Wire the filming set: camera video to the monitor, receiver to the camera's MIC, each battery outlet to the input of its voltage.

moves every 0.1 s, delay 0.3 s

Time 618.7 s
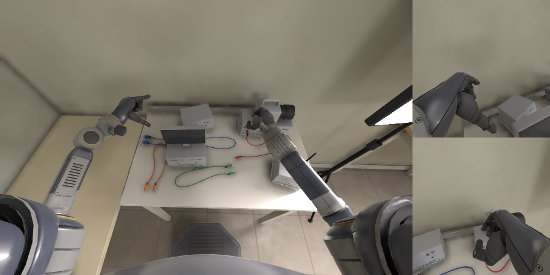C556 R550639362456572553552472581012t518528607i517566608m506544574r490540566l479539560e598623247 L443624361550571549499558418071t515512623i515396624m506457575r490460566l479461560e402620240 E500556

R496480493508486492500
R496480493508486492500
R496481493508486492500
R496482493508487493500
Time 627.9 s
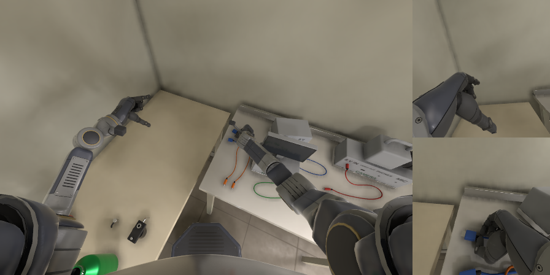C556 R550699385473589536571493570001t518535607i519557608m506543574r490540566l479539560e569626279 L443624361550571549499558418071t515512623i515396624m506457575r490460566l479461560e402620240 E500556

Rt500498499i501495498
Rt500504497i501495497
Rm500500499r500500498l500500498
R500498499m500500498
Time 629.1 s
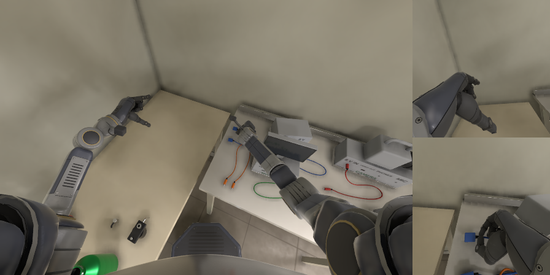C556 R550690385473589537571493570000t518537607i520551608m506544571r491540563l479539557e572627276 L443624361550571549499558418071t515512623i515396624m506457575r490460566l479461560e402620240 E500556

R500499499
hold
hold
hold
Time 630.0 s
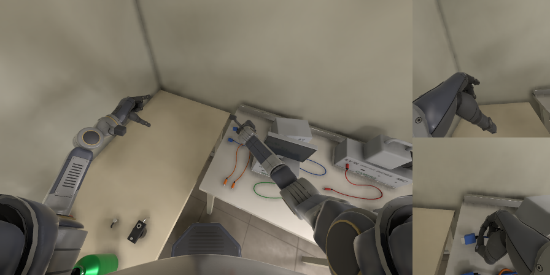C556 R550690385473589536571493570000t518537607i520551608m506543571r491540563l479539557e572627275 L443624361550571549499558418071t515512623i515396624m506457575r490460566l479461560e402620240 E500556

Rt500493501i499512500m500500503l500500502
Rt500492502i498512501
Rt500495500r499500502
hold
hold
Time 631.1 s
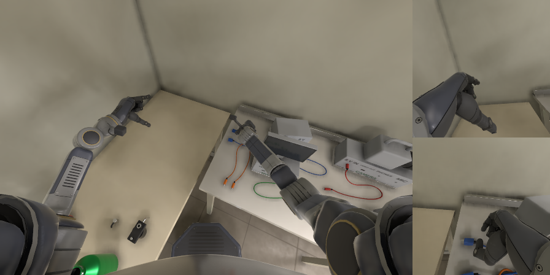C556 R550690385473589536571493570009t518530607i518564608m506543574r490540566l479539559e572627275 L443624361550571549499558418071t515512623i515396624m506457575r490460566l479461560e402620240 E500556

R493498496
R498499498500501501500
hold
hold
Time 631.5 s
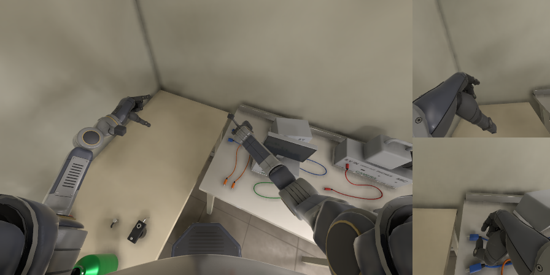C556 R545688383469588536575499566009t518530607i518564608m506543574r490540566l479539559e571627275 L443624361550571549499558418071t515512623i515396624m506457575r490460566l479461560e402620240 E500556

hold
hold
R504505501
R507511504
R507514506500500501500
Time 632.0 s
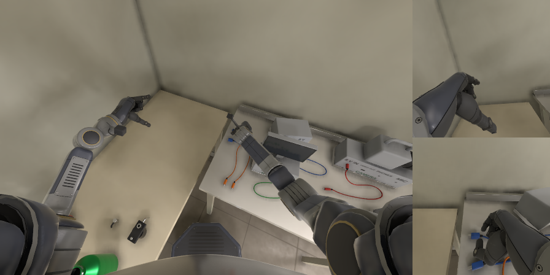C556 R544688383469588536575500566009t518530607i518564608m506543574r490540566l479539559e571627275 L443624361550571549499557418071t515512623i515396624m506457575r490460566l479461560e402620240 E500556

R507515505
R506514503
R503512501
R502508500
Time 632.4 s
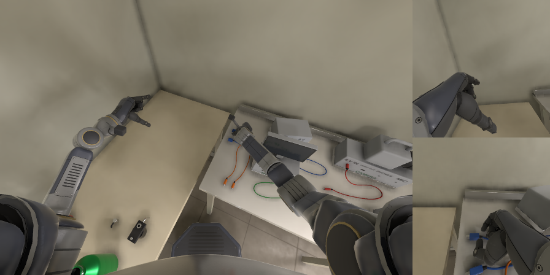C556 R547694385468588536575500566009t518530607i518564608m506543574r490540566l479539559e570626278 L443624361550571549499558418071t515512623i515396624m506457575r490460566l479461560e402620240 E500556

R501505499
hold
R500500499
hold
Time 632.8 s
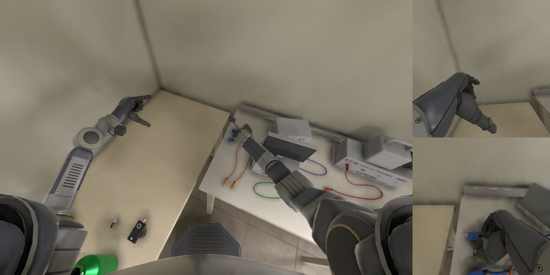C556 R548698386468588536575500566009t518530607i518564608m506543574r490540566l479539559e568625280 L443624361550571549499557418071t515512623i515396624m506457575r490460566l479461560e402620240 E500556

Rt500505500i500495500
hold
Ri501495500
Ri501495500
Rt500501500i501495500
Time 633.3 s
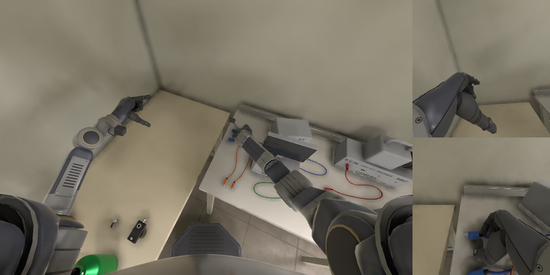C556 R548699386468588536575500566008t518531607i518563608m506543574r490540566l479539559e568625281 L443624361550571549499558418071t515512623i515396624m506457575r490460566l479461560e402620240 E500556

Rt500502500i500495500
Rt500498499i500499499
Rt501506495i501493495m500500499r500500498l500500499
Rt502516490i503485490m500500497r500500497l500500497
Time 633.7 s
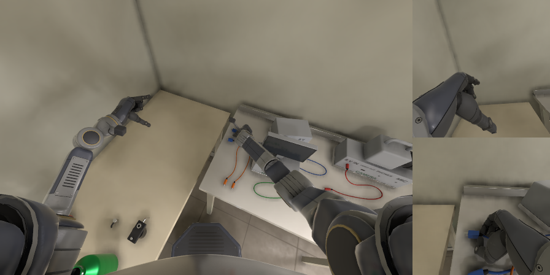C556 R548699386468588536575500566001t518535607i519557608m506543574r490540566l479539559e568625281 L443624361550571549499558418071t515512623i515396624m506457575r490460566l479461560e402620240 E500556

Rt502521488i504482488
R501497499m500500497r500500497l501501497
R501492499m500500497r500500497
R501484499i504483488m500500497r500500497l501501498
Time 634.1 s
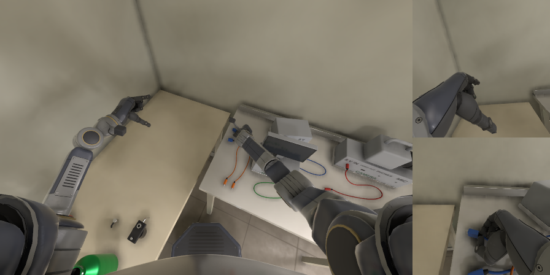C556 R548699386468588536575500566000t518537605i519553606m507543573r490540565l479539558e568625281 L443624361550571549499557418071t515512623i515396624m506457575r490460566l479461560e402620240 E500556

R501474499t504519488m500500497r500500497l500500498
R500476498m500500497l500500498
R500489498i504482488m500500497r500501497l500500498
hold
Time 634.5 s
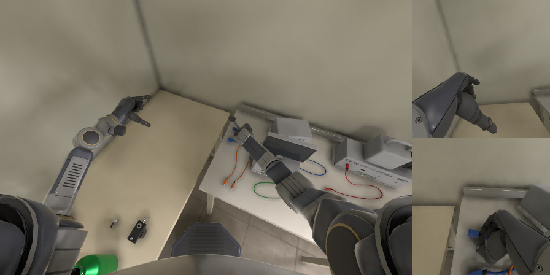C556 R548696386468588536575500566000t517538605i519552606m507544569r490540561l479540555e569625279 L443624361550571549499557418071t515512623i515396624m506457575r490460566l479461560e402620240 E500556

Rt504520487m500501498l500501498
R500499500
Ri504482487m500501498r500501499l500501499e503497503
hold
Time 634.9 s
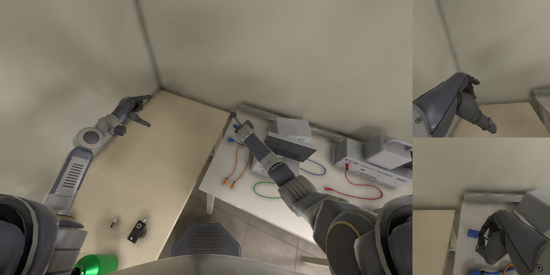C556 R548690386468588536575500566000t517538606i519552607m507544565r490541558l478540552e571626277 L443624361550571549499558418071t515512623i515396624m506457575r490460566l479461560e402620240 E500556

hold
R501488497r500501499
R501476496
R502466495
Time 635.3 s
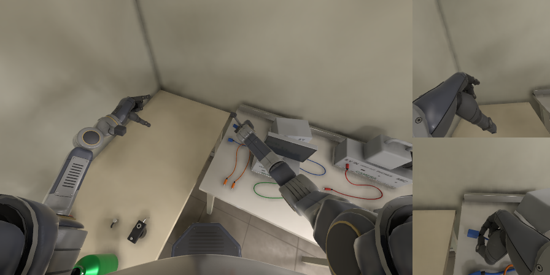C556 R548690386468588536575500566000t517538606i519552607m507545563r490541557l478542551e572626278 L443624361550571549499557418071t515512623i515396624m506457575r490460566l479461560e402620240 E500556

R502458494
R502455493
R501456493e509498499
R501456493e509496502
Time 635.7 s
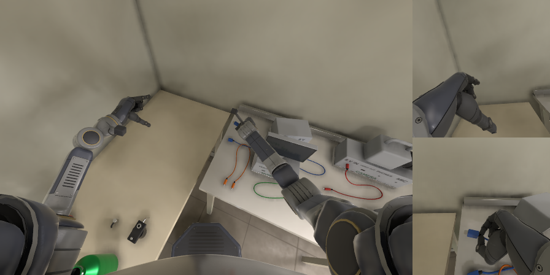C556 R548680385468588536576500566000t517538606i519552607m507545563r490542556l478542551e573627275 L443624361550571549499557418071t515512623i515396624m506457575r490460566l479461560e402620240 E500556

R502455494e507495504
R502455494e506494507
R502456494e507493509
R501464494
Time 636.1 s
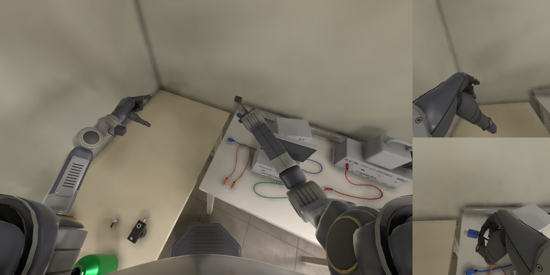C556 R549660382468588536575500566000t517538606i519552607m507545563r490542556l478542551e577627273 L443624361550571549499558418071t515512623i515396624m506457575r490460566l479461560e402620240 E500556

R501473496
R501485498
hold
hold
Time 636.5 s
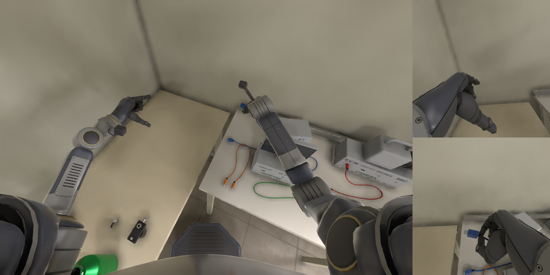C556 R549642380468587537576500566000t517538606i519552607m507545563r490542556l478542551e579624276 L443624361550571549499557418071t515512623i515396624m506457575r490460566l479461560e402620240 E500556

hold
hold
R500500498
hold
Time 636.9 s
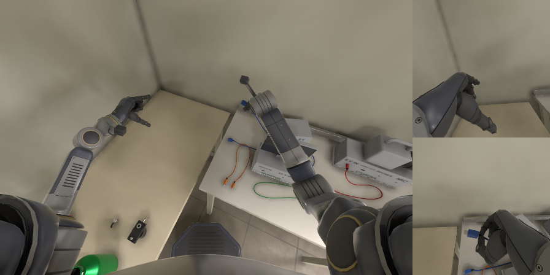C556 R549638379468588536575500566000t517538606i519552607m507545563r490542556l478542551e579623277 L443624361550571549499557418071t515512623i515396624m506457575r490460566l479461560e402620240 E500556

hold
hold
B499499500
B497494500
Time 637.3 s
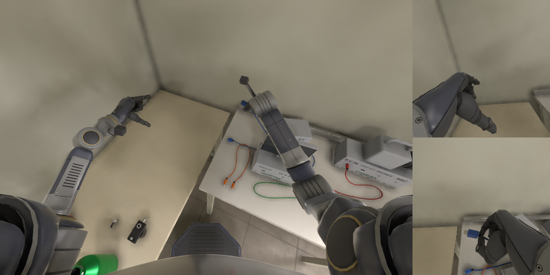C556 R549638379468588536575500566000t517538606i519552607m507545563r490542556l478542551e579623277 L443624361550571549499558418071t515512623i515396624m506457575r490460566l479461560e402620240 E500556

B494487500
B491480500
B488474500
B485468500
B483463500
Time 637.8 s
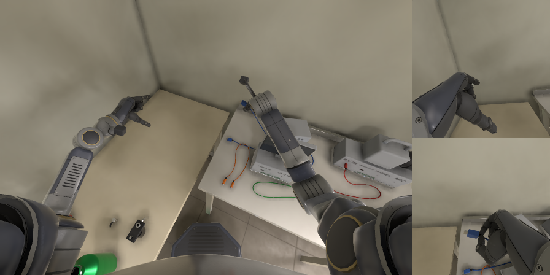C556 R550638379468588536575500566000t517538606i519552607m507545563r490542556l478542551e581623277 L444625361551571549500557418071t515512623i515396624m506457575r490460566l479461560e403620239 E500556

B480458500
B478453500
B476449499
B474445499
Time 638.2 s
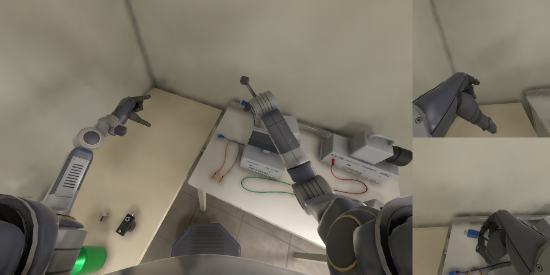C556 R550638379468588536575500566000t517538606i519552607m507545563r490542556l478542551e580623277 L444624361550571549499558418071t515512623i515396624m506457575r490460566l479461560e402620240 E500556

B473442500
B472440500
B471438499
B470437499
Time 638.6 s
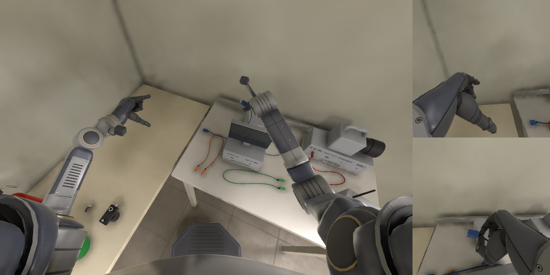C556 R550638379468588536575500566000t517538606i519552607m507545563r490542556l478542551e580623277 L444624361551571549499557418071t515512623i515396624m506457575r490460566l479461560e403620240 E500556

B470437500
B471438500
B471438500
B472440500
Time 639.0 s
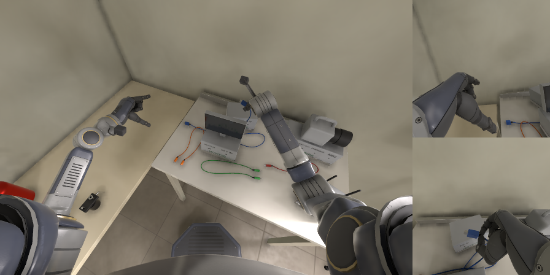C556 R549638379468588536575500566000t517538606i519552607m507545563r490542556l478542551e579623277 L443624361550571549499557418071t515512623i515396624m506457575r490460566l479461560e402620240 E500556

B473443499
B475446499
B476449500
B478453500
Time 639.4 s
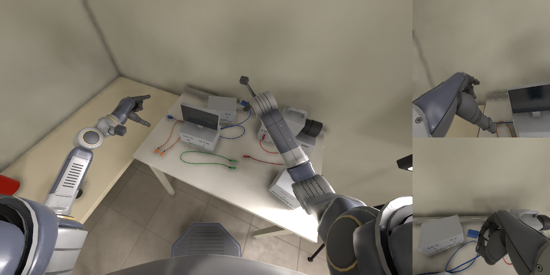C556 R549639379468588536575500566000t517538606i519552607m507545563r490542556l478542551e579623277 L443624361550571549499558418071t515512623i515396624m506457575r490460566l479461560e401620240 E500556

B480458500
B483463500
B486469500
B488475500
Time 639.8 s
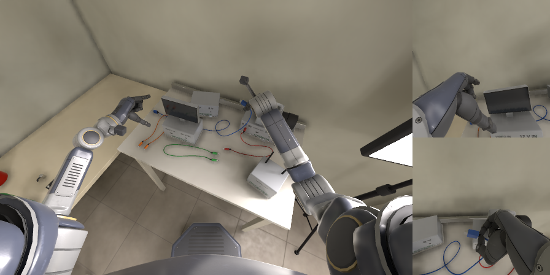C556 R549639379468587536575500566000t517538606i519552607m507545563r490542556l478542551e579623278 L443624361550571549499558418071t515512623i515396624m506457575r490460566l479461560e401620240 E500556

B491482500
L497500499 B494488500
B497494500
hold
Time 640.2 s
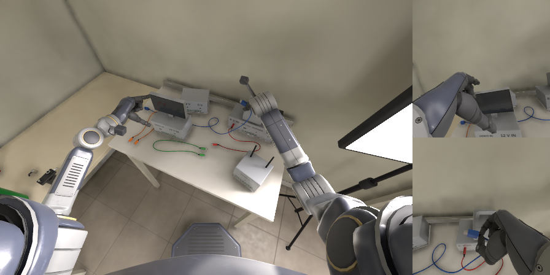C556 R549639380468587536575500566000t517538606i519552607m507545563r490542556l478542551e578623278 L443624361550571549499558418071t515512623i515396624m506457575r490460566l479461560e401620241 E500556

hold
hold
hold
hold
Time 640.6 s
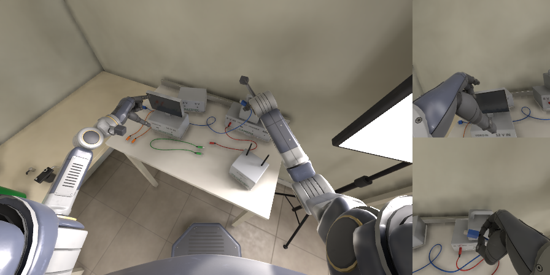C556 R549639380468587536575500566000t517538606i519552607m507545563r490542556l478542551e579623278 L443624361550571549499558418071t515512623i515396624m506457575r490460566l479461560e401620240 E500556

hold
Re508494504
Re520487507
R500499500e526481510
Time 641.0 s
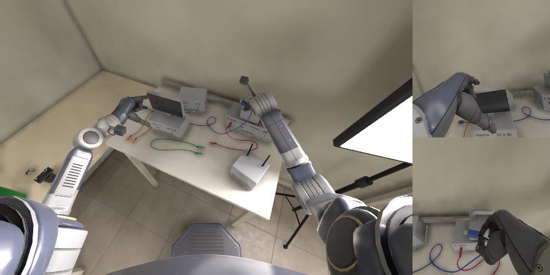C556 R549639379468588536575500566000t517538606i519552607m507545563r490542556l478542551e580623277 L443624361550571549499557418071t515512623i515396624m506457575r490460566l479461560e402620240 E500556

Re526477511
Re526474511
Re525472512
R501499498e522470512
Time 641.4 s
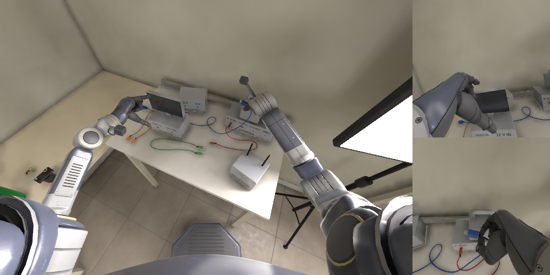C556 R549638379468587537575500566000t517538606i519552607m507545563r490542556l478542551e587618280 L443624361550571549499557418071t515512623i515396624m506457575r490460566l479461560e402620240 E500556

Re520467513
Re518464514
Re514464514
Re511461514
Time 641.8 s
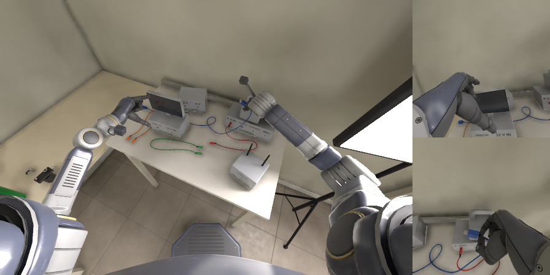C556 R549639379468587537576500565000t517538606i519552607m507545563r490542556l478542551e597606285 L443624361550571549499558418071t515512623i515396624m506457575r490460566l479461560e402620240 E500556

Re507460515
Re504459515
Re501466512
R500499499
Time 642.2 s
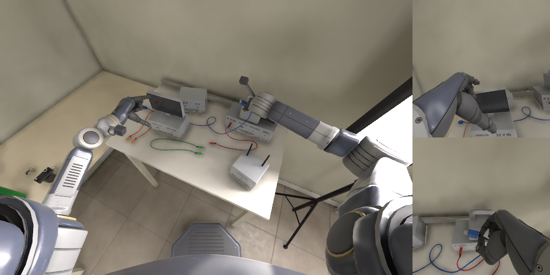C556 R549639379468587537576500566000t517538606i519552607m507545563r490542556l478542551e604590290 L443624361550571549499558418071t515512623i515396624m506457575r490460566l479461560e402620240 E500556

hold
hold
hold
R501500498499501503500
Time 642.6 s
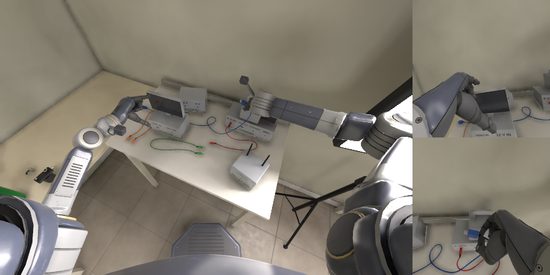C556 R549638379468587537576500566000t517538606i519552607m507545563r490542556l478542551e605577295 L443624361550571549499558418071t515512623i515396624m506457575r490460566l479461560e402620240 E500556

R500501498498503506500
R500503498497506509500
R500504497496508513500e502506496
R500504497496508515500
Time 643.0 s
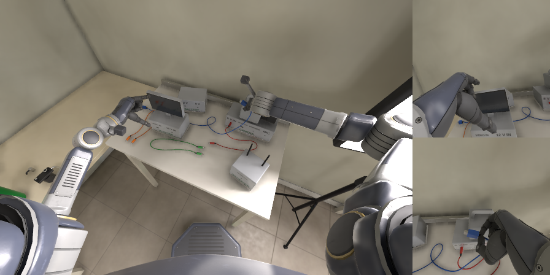C556 R549639379466587536576503565000t517538606i519552607m507545563r490542556l478542551e605577294 L443624361550571549499558418071t515512623i515396624m506457575r490460566l479461560e402620240 E500556

R500504497496508515500
R500504497495509515500
R499505497495509515500
R499505497496509515500
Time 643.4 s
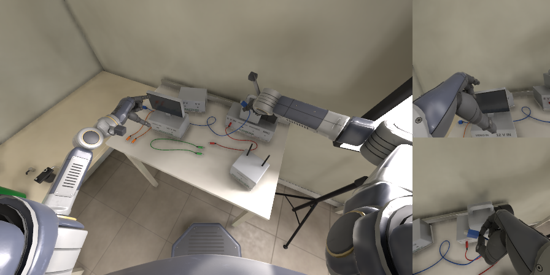C556 R549640379455582536580520556000t517538606i519552607m507545563r490542556l478542551e607581292 L443624361550571549499558418071t515512623i515396624m506457575r490460566l479461560e402620240 E500556

R499504497496508515500e501510494
R500505497495508515500e501509494
R500505497495509515500e500511493
R499506496496509515500e500513492
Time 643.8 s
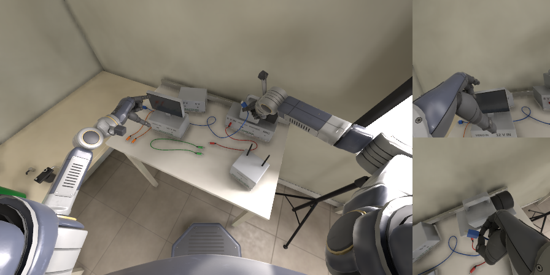C556 R547642378440571538579545541000t517538606i519552607m507545563r490542556l478542551e607587289 L443624361550571549499557418071t515512623i515396624m506457575r490460566l479461560e402620240 E500556

R499508496496508514500
R499510497496508514500
R498512497495508515500
R499515496495509515500
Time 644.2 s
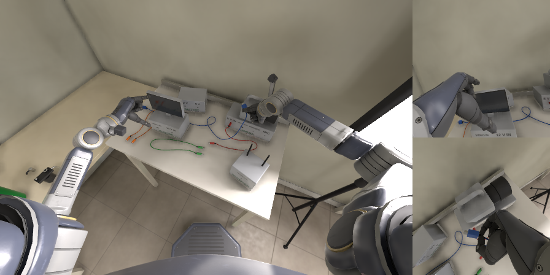C556 R547645377432560541572563528000t517538606i519552607m507545563r490542556l478542551e608592285 L443624361550571549499557418071t515512623i515396624m506457575r490460566l479461560e402620240 E500556

R499515496496509515500
R499516496496508515500e495516490
R498515496496508515500e495514491
R498515496495509515500
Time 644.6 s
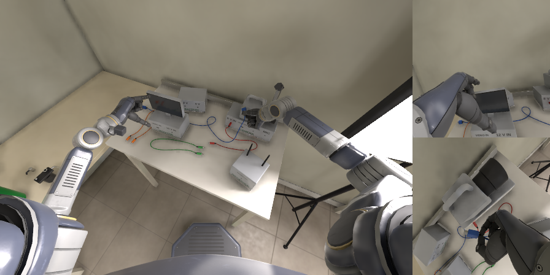C556 R546650376425545548557581513000t517538606i519552607m507545563r490542556l478542551e607599281 L443624361550571549499557418071t515512623i515396624m506457575r490460566l479461560e402620240 E500556

R498516496495509515500
R498516497496508514500
R498515497496508514500
R498515496495509515500
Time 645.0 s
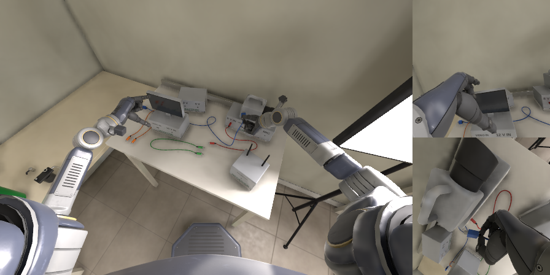C556 R545657375422530555537593500000t517538606i519552607m507545563r490542556l478542551e604607276 L443624361550571549499558418071t515512623i515396624m506457575r490460566l479461560e402620240 E500556

R498515496495509515500
R497515496496509515500
R497516496496508514500e488512494
R499520498497506511500e489509498
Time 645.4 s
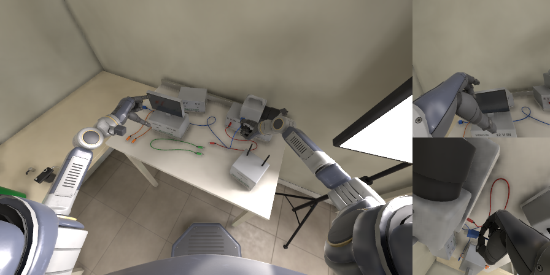C556 R544664375425517564514598490000t517538606i519552607m507545563r490542556l478542551e600614271 L443624361550571549499557418071t515512623i515396624m506457575r490460566l479461560e402620240 E500556

R500524499498504507500
R500528500499502504500
R501530501
R501524501
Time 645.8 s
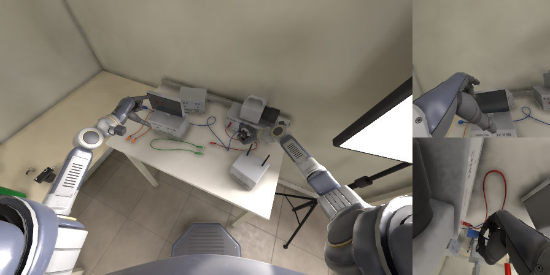C556 R543672374430507571494599484000t517538606i519552607m507545563r490542556l478542551e594620268 L443624361550571549499557418071t515512623i515396624m506457575r490460566l479461560e402620240 E500556

R500516500
R501507500
R501501499
hold
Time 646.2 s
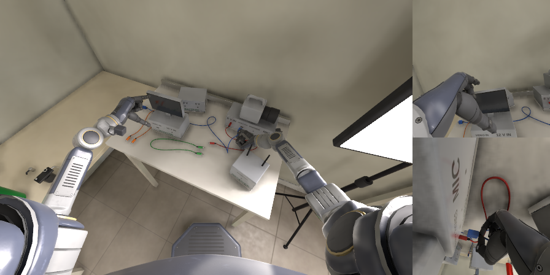C556 R544684375431506572491598484000t517538606i519552607m507545563r490542556l478542551e588623270 L443624361550571549499557418071t515512623i515396624m506457575r490460566l479461560e402620240 E500556

hold
R502500502499500500500
R504501505
R504500506
R503499504
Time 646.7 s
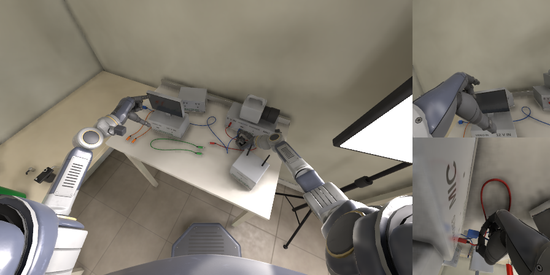C556 R544685375431506572491598483000t517538606i519552607m507545563r490542556l478542551e587623271 L443624361550571549499558418071t515512623i515396624m506457575r490460566l479461560e402620240 E500556

R503499503
R502499503
hold
R502498502
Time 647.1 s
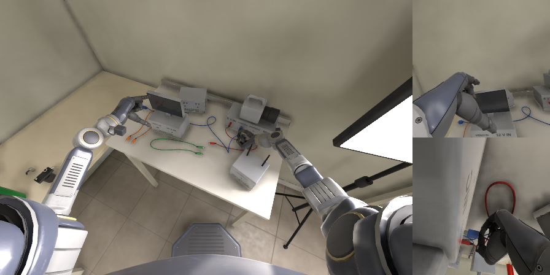C556 R545686378431507572491598482000t517538606i519552607m507545563r490542556l478542551e586622274 L443624361550571549499557418071t515512623i515396624m506457575r490460566l479461560e402620240 E500556

hold
hold
R501499497
R499499494
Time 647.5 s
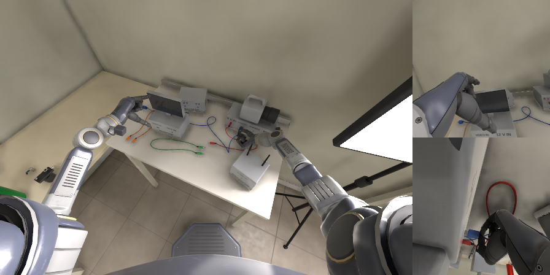C556 R546686379430507572491598482000t516538606i519552607m507545563r490542556l478542551e586621276 L443624361550571549499558418071t515512623i515396624m506457575r490460566l479461560e402620240 E500556

R498499497
R499498501
R501498503
R502499503
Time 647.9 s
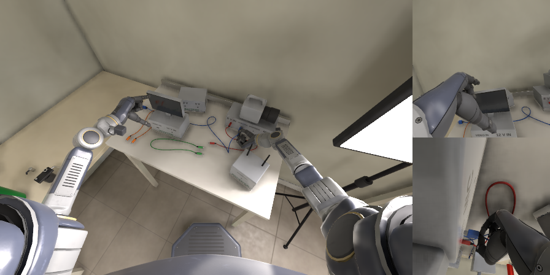C556 R545686377431507572491598483000t517538606i519552607m507545563r490542556l478542551e586622274 L443624361550571549499557418071t515512623i515396624m506457575r490460566l479461560e402620240 E500556

hold
hold
hold
R503498503
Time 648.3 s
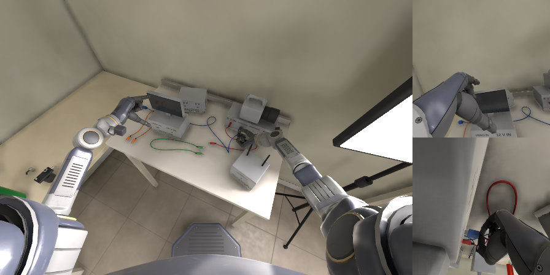C556 R545686379430507572491598482000t517538606i519552607m507545563r490542556l478542551e586622276 L443624361550571549499558418071t515512623i515396624m506457575r490460566l479461560e402620240 E500556

R504497505501501499500
R505497506
R507497506501502500500
R506497506
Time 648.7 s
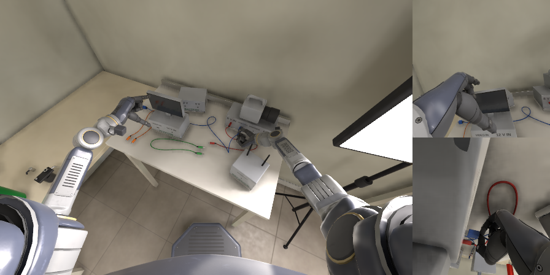C556 R545685379430507572491598482000t516538606i519552607m507545563r490542556l478542551e586621276 L443624361550571549499558418071t515512623i515396624m506457575r490460566l479461560e402620240 E500556

hold
hold
hold
R507497507t506528479i506475478r500501500
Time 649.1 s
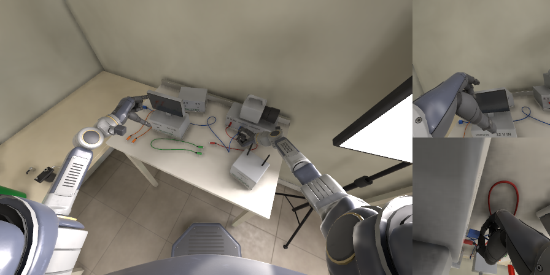C556 R546685380431507572492598483000t516538606i519552607m507545563r490542556l478542551e586621277 L443624362550571549499558418071t515512623i515396624m506457575r490460566l479461560e402620241 E500556

R508496509t507530475i507473475
R509496510i507473474
R510495511502502499500t508529475
R511495512
R510496511t508527477
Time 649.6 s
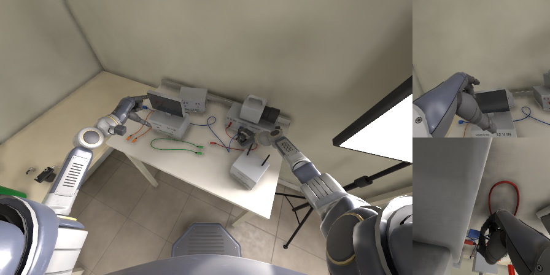C556 R546685381431507572492598483000t515540605i519553607m507545563r490543556l478542551e585621278 L443624362550571549499558418071t515512623i515396624m506457575r490460566l479461560e402620241 E500556

R510496511
R510496511
hold
hold
